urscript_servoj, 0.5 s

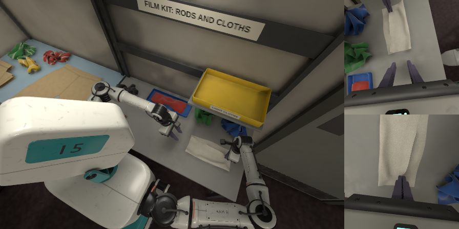R joints 95 73 -110 92 92 -75 -71, 439 -452 15, -1 1 -100, 100 -1 -1, 2. L joints 92 7 -95 96 -92 63 -2, 409 -133 96, 8 -37 -93, -100 1 -9, 40. Torso joints 326. Base. Camera 77 -259 973, 44 22 -87, 43 -90 -1
servoj([1.6538, 1.2670, -1.9175, 1.6095, 1.5979, -1.3059, -1.2307]) # right
rq_move(251) # right
servoj([1.6079, 0.1267, -1.6562, 1.6694, -1.6140, 1.1052, -0.0417]) # left
rq_move(175) # left
set_torso([0.326])
set_base([0.000, 0.000, 0.0000])

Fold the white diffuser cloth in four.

servoj([1.6964, 1.3477, -1.8819, 1.7198, 1.5312, -1.2968, -1.1797]) # right
rq_move(248) # right
set_base([0.000, 0.000, -0.0004])
